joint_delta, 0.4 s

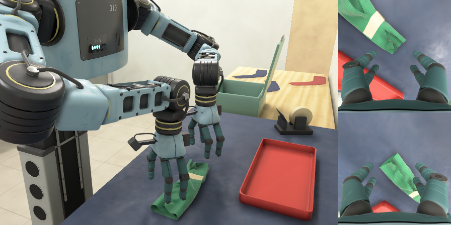R joints 66 43 -92 118 65 -85 -61, 362 -127 73, -1 -5 -100, -74 67 -2, 87, tips 19 -52 132, 19 51 132, -19 51 132, -19 -52 132. L joints 56 37 -80 113 58 -91 31, 383 97 73, 3 3 -100, -73 68 0, 74, tips 19 45 132, 19 -45 132, -19 -45 132, -19 45 132. Torso joints 810. Base. Camera 623 -688 485, -39 85 -35, 91 42 1

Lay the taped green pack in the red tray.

R530558456509510571092506t500498500i500503499m500504499r500497499 L436495547506473483862506t500503499i500497499m500497499r500503499 B500500500
